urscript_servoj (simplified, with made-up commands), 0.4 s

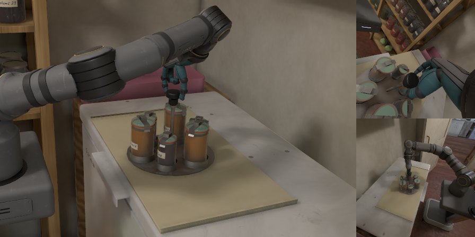R joints -135 -71 -87 71 -36 91 -77, 500 57 182, 0 0 -100, -30 95 0, 31, tips 13 9 104, 12 70 106, 6 36 62. Torso joints 553. Base. Camera 71 -927 562, 38 84 -39, 92 -39 5
servoj([-2.3499, -1.2403, -1.5178, 1.2319, -0.6358, 1.5956, -1.3458])
rq_move(156)
set_thumb([0.013, 0.009, 0.104])
set_index([0.012, 0.070, 0.106])
set_middle([0.006, 0.036, 0.062])
set_torso([0.553])
set_base([0.000, 0.000, 0.0000])

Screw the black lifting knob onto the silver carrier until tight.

servoj([-2.3202, -1.2319, -1.5159, 1.2753, -0.6379, 1.5471, -1.3032])
rq_move(234)
set_thumb([0.013, 0.014, 0.104])
set_index([0.012, 0.064, 0.106])
set_base([0.000, 0.000, 0.0002])
